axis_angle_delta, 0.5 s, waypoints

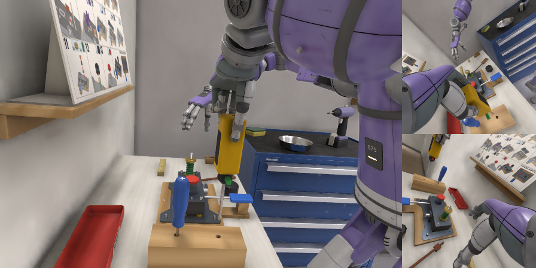R 429 -342 194, 15 15 -98, 71 67 21, 96, tips 15 -12 123, 24 106 124, 6 106 126, -10 40 66. L 427 76 297, 0 0 -100, -1 100 0, 35, tips 15 -21 125, 24 -71 126, 6 -71 125, -10 -43 56. Base. Camera 552 501 403, -16 -95 -26, -99 14 9

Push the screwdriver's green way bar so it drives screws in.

right position: 0.0 0.0 0.0; thumb: 0.0 0.0 0.0; index: 0.0 0.0 0.0; middle: 0.0 0.0 0.0; ring: 0.0 0.0 0.0
left position: 1.5 -4.3 2.3; rotation: 0.01 0.01 1.00 35.7; gripper: 2.1; thumb: 0.5 -4.4 -1.8; index: -0.3 2.4 -0.8; middle: -0.1 2.2 -0.9; ring: 0.0 0.0 0.0
